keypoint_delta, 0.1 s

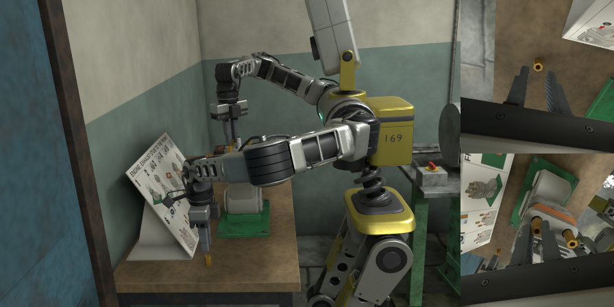R -24 351 1280, 0 100 0, 85 0 53, 13. L -109 549 982, 0 100 0, 11 0 99, 25. Base. Camera 616, -2 30 95, 100 8 0

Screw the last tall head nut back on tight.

R501500501501500516497500484 L500500500 B500500500
